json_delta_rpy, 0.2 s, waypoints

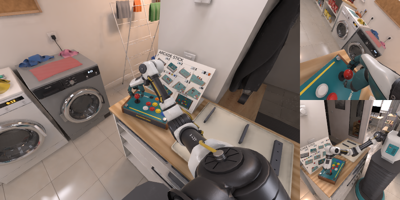R 563 -348 112, -1 -1 -100, 78 63 -1, 38, tips 15 20 124, 24 73 126, 7 73 126, -10 40 66, -21 39 59. Base. Head -38 42. Camera 70 -57 611, 57 -45 -69, -61 -79 1

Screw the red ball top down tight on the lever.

{"arm": {"position": {"x": 0.6, "y": -0.5, "z": 0.4}, "rotation": {"roll": 0.6, "pitch": -0.1, "yaw": 20.7}, "grip": 0.31, "thumb": {"thumb_x": 0.0, "thumb_y": 4.1, "thumb_z": 0.0}, "index": {"index_x": 0.0, "index_y": -5.4, "index_z": 0.0}, "middle": {"middle_x": 0.0, "middle_y": -5.4, "middle_z": 0.0}, "little": {"little_x": 0.0, "little_y": 0.1, "little_z": -0.2}}, "base": {"forward": -0.1, "left": 0.0, "turn_left": 0.0}, "head": {"pan": 0.1, "tilt": 0.0}}
